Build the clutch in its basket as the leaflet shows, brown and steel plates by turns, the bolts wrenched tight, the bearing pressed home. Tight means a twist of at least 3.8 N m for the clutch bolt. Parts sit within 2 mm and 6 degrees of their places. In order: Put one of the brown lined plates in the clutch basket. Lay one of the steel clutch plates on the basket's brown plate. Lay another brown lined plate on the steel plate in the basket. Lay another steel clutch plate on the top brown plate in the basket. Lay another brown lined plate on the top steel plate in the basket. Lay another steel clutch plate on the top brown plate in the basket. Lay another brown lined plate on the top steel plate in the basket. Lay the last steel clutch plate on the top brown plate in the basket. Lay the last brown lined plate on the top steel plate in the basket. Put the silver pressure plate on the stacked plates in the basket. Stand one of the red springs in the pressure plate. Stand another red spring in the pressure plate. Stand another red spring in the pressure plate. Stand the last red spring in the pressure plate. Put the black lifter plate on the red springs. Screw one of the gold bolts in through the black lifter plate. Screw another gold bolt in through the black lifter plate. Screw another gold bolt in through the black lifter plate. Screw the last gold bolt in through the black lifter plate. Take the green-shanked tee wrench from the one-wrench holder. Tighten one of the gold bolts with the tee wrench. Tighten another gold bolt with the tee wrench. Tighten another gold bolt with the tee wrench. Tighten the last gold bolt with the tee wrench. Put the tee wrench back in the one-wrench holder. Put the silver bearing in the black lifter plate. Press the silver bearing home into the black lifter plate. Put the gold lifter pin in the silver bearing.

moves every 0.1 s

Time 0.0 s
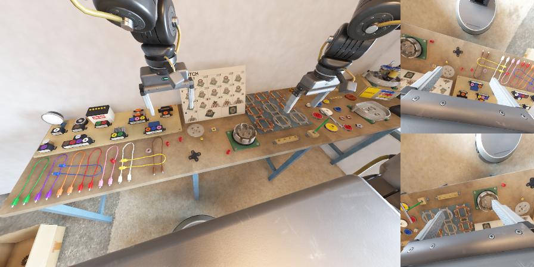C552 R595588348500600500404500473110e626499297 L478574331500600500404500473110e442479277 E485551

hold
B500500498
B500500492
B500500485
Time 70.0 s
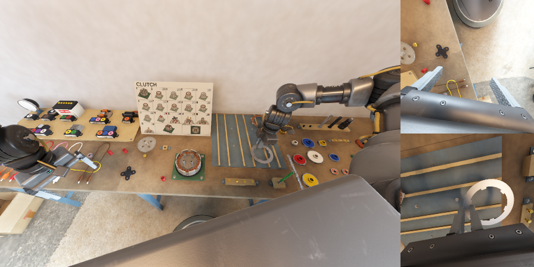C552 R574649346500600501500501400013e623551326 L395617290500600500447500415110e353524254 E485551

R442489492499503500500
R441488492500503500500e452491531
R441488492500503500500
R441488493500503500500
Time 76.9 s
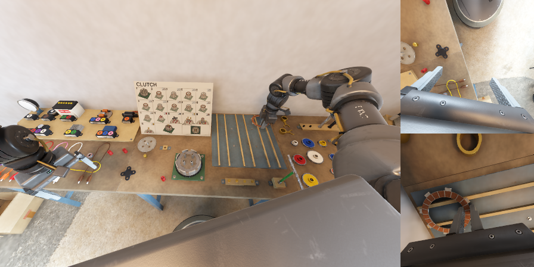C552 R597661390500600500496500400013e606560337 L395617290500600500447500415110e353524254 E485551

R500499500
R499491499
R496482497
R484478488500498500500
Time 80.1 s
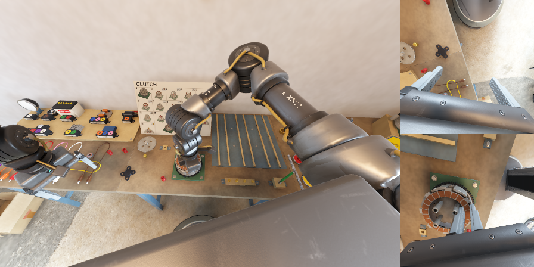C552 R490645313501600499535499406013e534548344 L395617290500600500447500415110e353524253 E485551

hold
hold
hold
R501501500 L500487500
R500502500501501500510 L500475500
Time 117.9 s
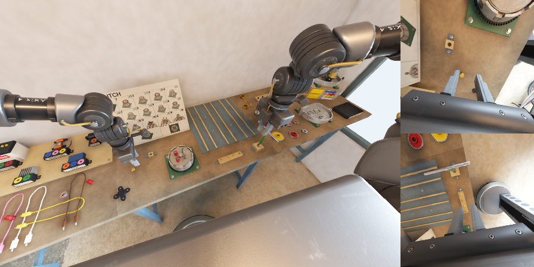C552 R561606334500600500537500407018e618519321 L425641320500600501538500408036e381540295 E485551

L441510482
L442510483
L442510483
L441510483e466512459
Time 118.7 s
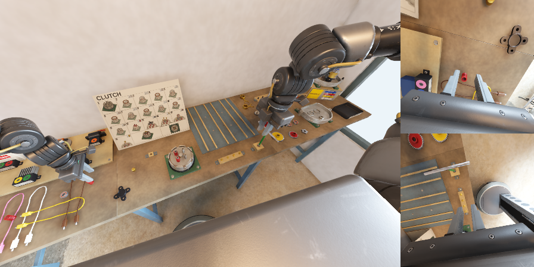C552 R562606334500600500537500407018e618519321 L375650306501600500538500408036e351548261 E485551

L471505492e490511479
L486502496
hold
hold
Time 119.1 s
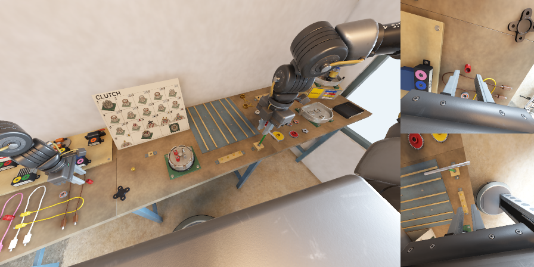C552 R561605335500600500537500407018e618518321 L370649304500600500538500408036e348549255 E485551

hold
hold
hold
L501505500
L501512500
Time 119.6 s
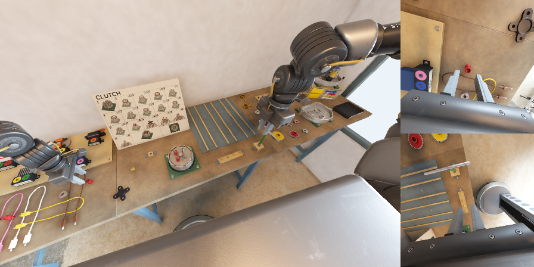C552 R561605334500600500537500407018e618518321 L370650304500600500538500408036e349550256 E485551

L501516499
L501517499
L500515500
L500512500500500500474
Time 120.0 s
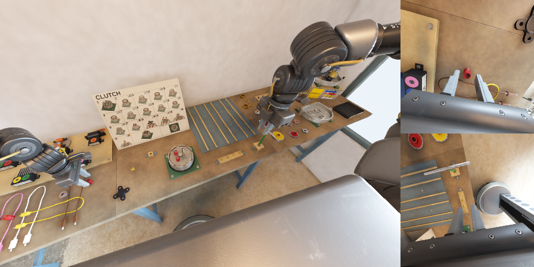C552 R561605334500600500537500407018e618518321 L370657304500600500538500408036e349554257 E485551

L500507499
hold
hold
hold
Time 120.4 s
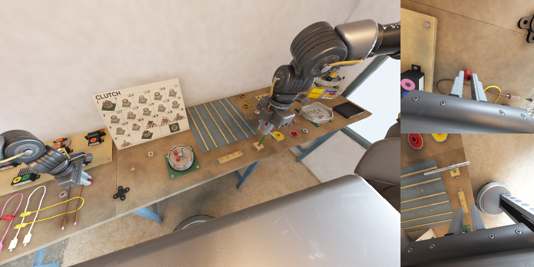C552 R561605334500600500537500407018e618518321 L370659304500600500538500408017e349555258 E485551

hold
L501498501
L501489501
L504478501
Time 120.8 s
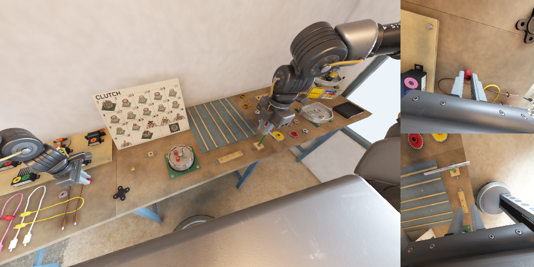C552 R562605334500600500537500407018e618518321 L371656304500600500538500408017e349554257 E485551

L516469504
L530466509
L544473513
L554483517e521488538
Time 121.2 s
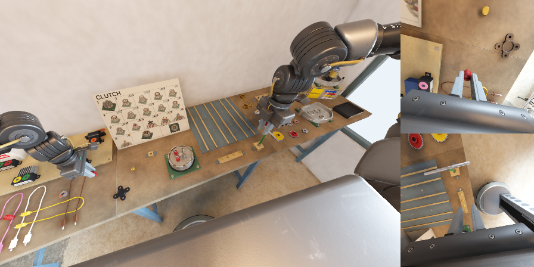C552 R561605335501600500537500407018e618518321 L385644308500600500538500408017e352548262 E485551

L558489518
L560490518
L559490517
L559489518
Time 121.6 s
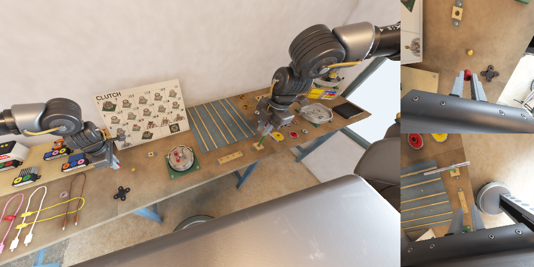C552 R562606334501600500537500407018e618519321 L411640316500600500538500408017e365546281 E485551

L558490517e540493539
L559490517e546492538
L560489518e548492535
L560489518e554484532
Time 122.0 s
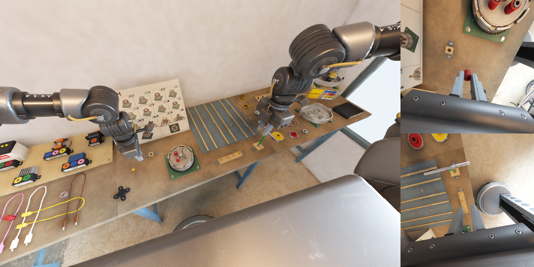C552 R561606334501600500537500407018e618518321 L436636323500600500538500408017e384543297 E485551

L558489518e553484527
L559489518e556490524
L558490517
L558490517
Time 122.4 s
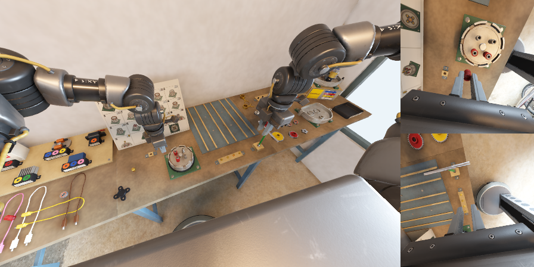C552 R561606334501600500537500407018e618518321 L461631331500600500538500408017e407538308 E485551

L554493516
L547498514
L531507509
L514515504
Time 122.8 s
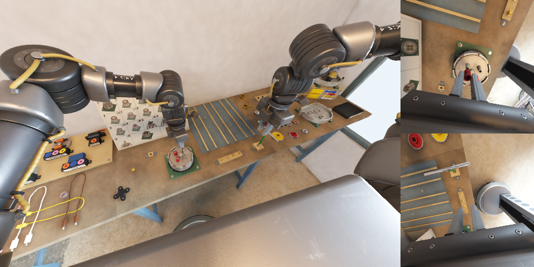C552 R561606334500600500537500407018e617518321 L478632336500600500538500408017e426539312 E485551

L503512501
hold
hold
L499500500
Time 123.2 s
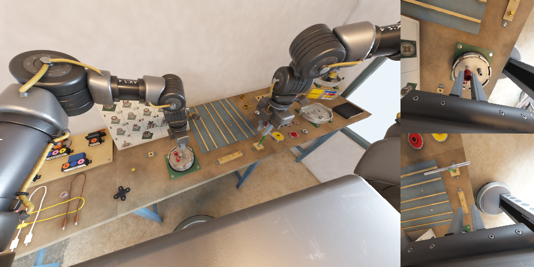C552 R562606334500600500537500407018e618518321 L479634336500600500538500408017e428541313 E485551

hold
L499502500
L499503499
L500504499
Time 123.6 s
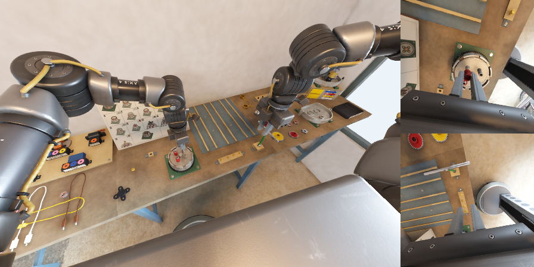C552 R561606334500600500537500407018e618518321 L479635336500600500538500408017e428542313 E485551

L500505500
L500505500
L500504500
L500503500
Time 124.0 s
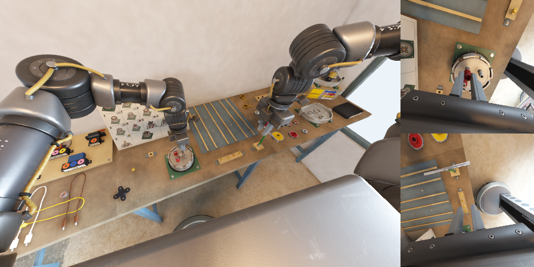C552 R561606334500600500537500407018e618518321 L479637336500600500538500408017e428543313 E485551

hold
hold
hold
E508502
E528505
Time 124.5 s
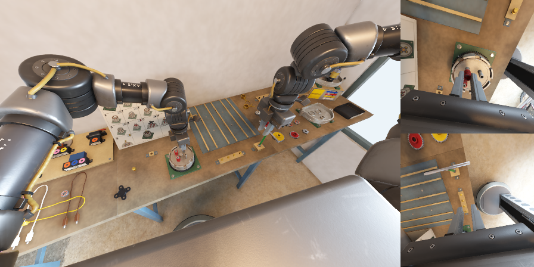C552 R563606333500600500536500407018e619518319 L480637337500600500537500407017e429543314 E486552

E551510
E561511
E549509
hold
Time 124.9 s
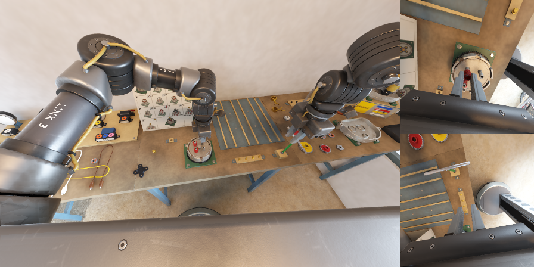C554 R584605317500600500514500401018e636518291 L504637339500600500515500401017e449543328 E499554

hold
hold
hold
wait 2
L500504500
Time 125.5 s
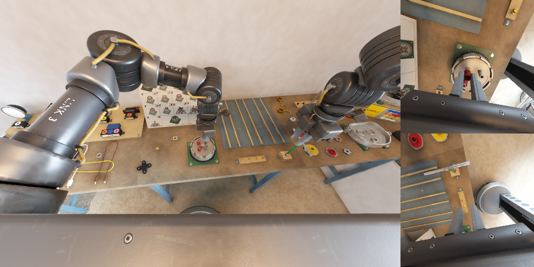C554 R586605315500600500512500401018e637518287 L507637339500600500513500401017e452543330 E500554

L500509500
L500512500
L500512500
L499508500
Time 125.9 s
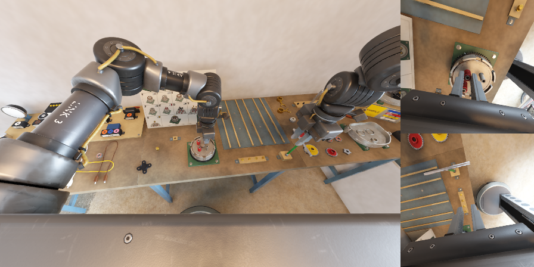C554 R586605315500600500512500401018e637518287 L507642339500600500513500401016e452546330 E500554

L499505500500500500510
L500503500
hold
hold
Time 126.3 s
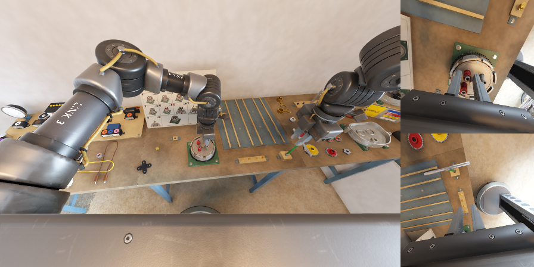C554 R586605315500600500512500401018e637518288 L507643339500600500513500401027e453547330 E500554

L500498500
L500489499
L497480499500500500509
L485478498500499500500
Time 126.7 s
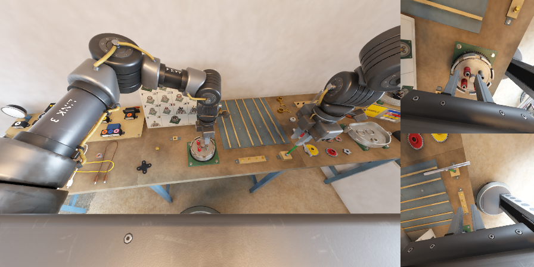C554 R586605315500600500512500401018e637518287 L506637339500600500513500401036e451544330 E500554

L471480497500497500500
L456490495500496500500
L443500494500496500500
L438506493500495500500e442499499
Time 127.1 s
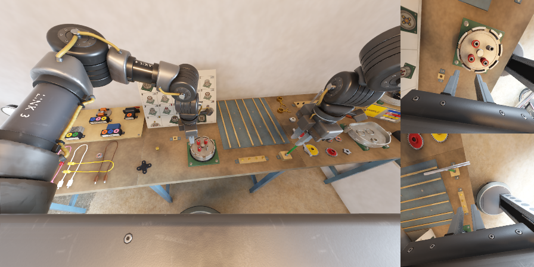C554 R586605315500600500512500401018e637518287 L486634337500600501518500402036e434540331 E500554

L438507492499495500500e442500495
L440506492499495500500e444501491
L439506492500495501500
L439505493500495501500
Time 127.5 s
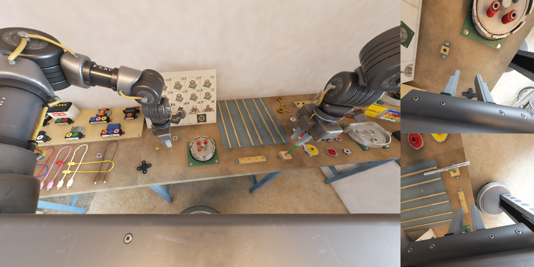C554 R586605315500600500512500401018e637518287 L460637333500600501526501403036e409540327 E500554

L438505493500495500500
L438506493500495500500
L439506492499495500500
L440506493499495500500e451502468
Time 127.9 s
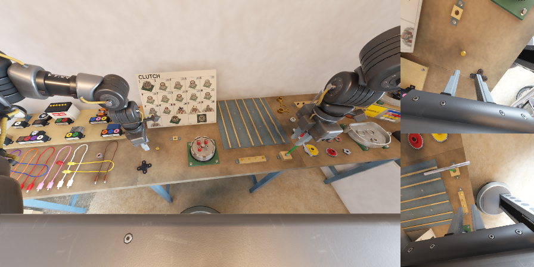C554 R586605315500600500512500401018e637518287 L433639330501600500533500406036e384543316 E500554

L439505493500495500500
L440505493500495501500
L439505492500495501500
L439506493500495500500
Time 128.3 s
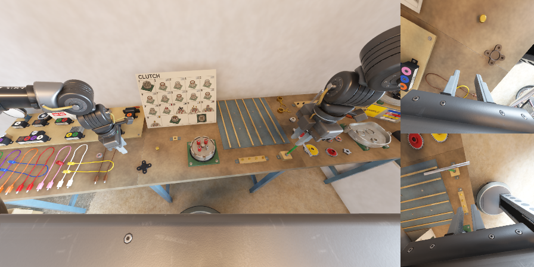C554 R586605315500600500512500401018e637518287 L407641327500600500540500408036e364544300 E500554

L438506493500495500500e465504456
L438505493500495501500e472504459
L440505493500495501500e476504461
L440506493500495501500
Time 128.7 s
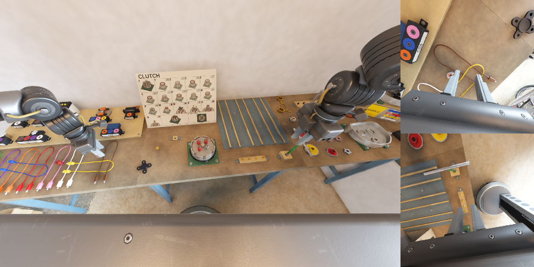C554 R586604315500600500512500401018e637517287 L381644324500600500547500412036e351546281 E500554

L441505494500495500500
L440506492500495500500
L438506492500495501500
L439506493500495501500
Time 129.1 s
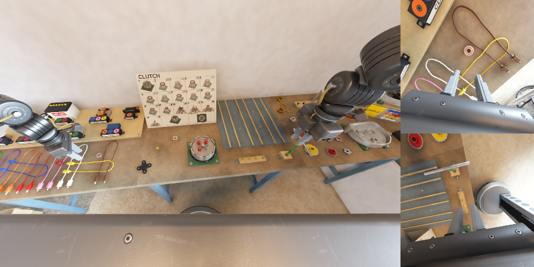C554 R586605315500600500512500401018e637517287 L355646321501600500553500415036e346549269 E500554

L439505493500495501500
L440505493500495501500
L442505494500495501500
L455504495501496501500
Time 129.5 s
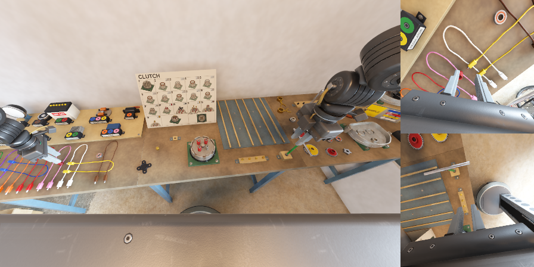C554 R586605315500600500512500401018e637517287 L330648318500600500559500419036e344552265 E500554

L471503498
L486501499500499501500
hold
hold
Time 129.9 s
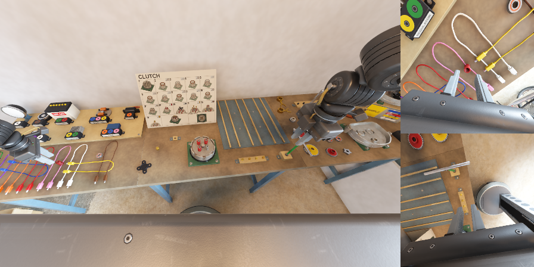C554 R586605315500600500512500401018e637517287 L324649317500600500560500420036e345552266 E500554

L500500501500500500500
hold
L500500500
hold
hold
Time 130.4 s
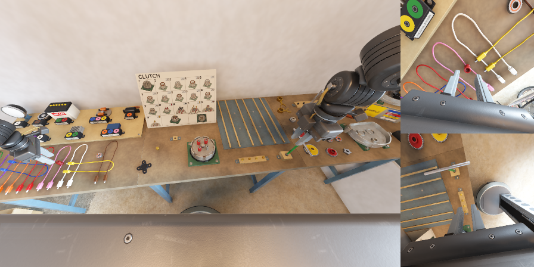C554 R586605315501600500512500401018e637517287 L324649317500600500560500420036e345552266 E500554

hold
L501500500
hold
hold
hold
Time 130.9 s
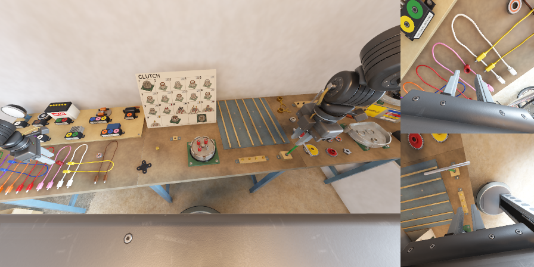C554 R586605315501600500512500401018e637517287 L324649317500600500560500420036e345552266 E500554

L500505500500492500500
L500511500500484500500
L500515500500482500500
L500517499500484500500
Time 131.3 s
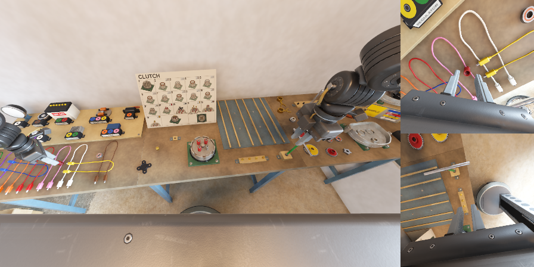C554 R586605315500600500512500401018e637517287 L324654317500600500576500435036e345554267 E500554

L500516500500491500500
L500513500500497500474
hold
L500502500
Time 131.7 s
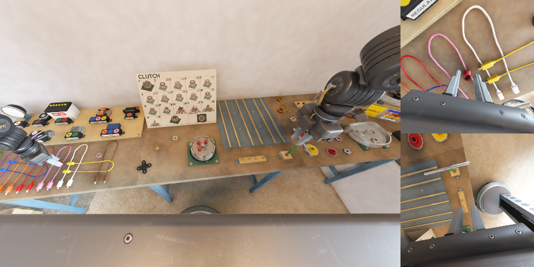C554 R586605315500600500512500401018e637517287 L324658317500600500579500439024e346557269 E500554

hold
hold
hold
L501498500
L501489500
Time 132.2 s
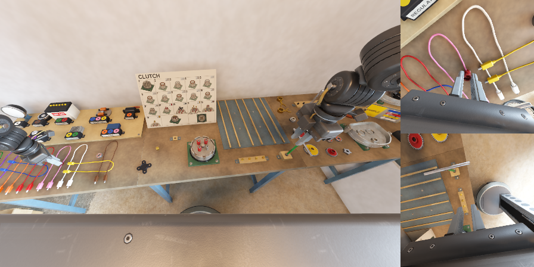C554 R586605315500600500512500401018e637517287 L324658317500600500579500439017e346557269 E500554

L504478500
L518470501
L533468501
L548475503
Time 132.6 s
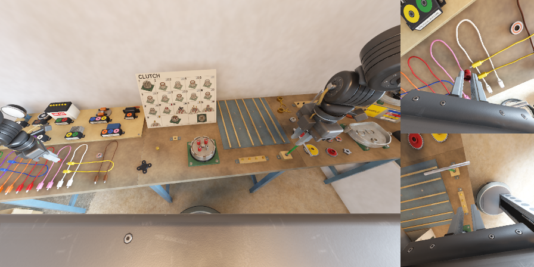C554 R586605315501600500512500401018e637517287 L332647318500600500579500439017e344552264 E500554

L558486504
L564493505
L564494504
L564494504
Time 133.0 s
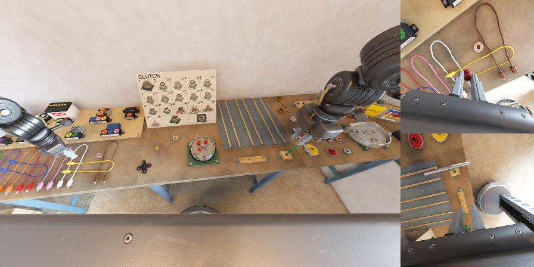C554 R586605315501600500512500401018e637517287 L357642320499600500579501439017e344551265 E500554

L564494504
L564494504
L564494504e516494536
L564494504e519491540
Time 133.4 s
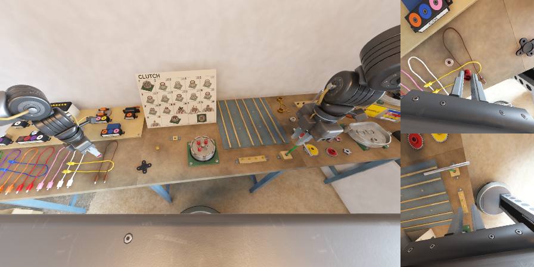C554 R586605315501600500512500401018e637517287 L385640321499600500579501439017e349550278 E500554

L564494504e526487545
L563494504e531486547
L563493504e536490547
L563493504e540493546
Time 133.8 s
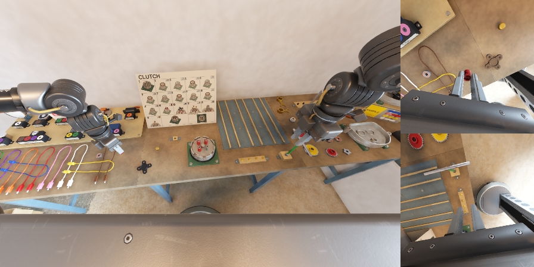C554 R586605315501600500512500401018e637518288 L412637323500600500579500439017e362545298 E500554

L563494504e548491546
L563493504e553484543
L563493504e557484539
L564493504e559490535
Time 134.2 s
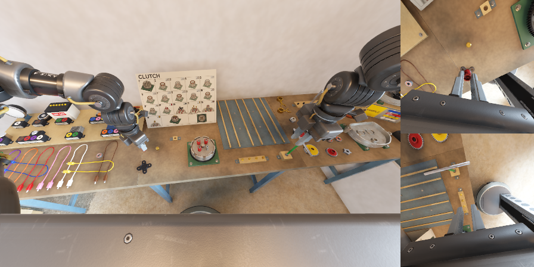C554 R586605315501600500512500401018e637517287 L439634325500600500579500439017e385539316 E500554

L563493504e559494529
L563494504e560496524
L561494504e558497519
L563493504e559497515
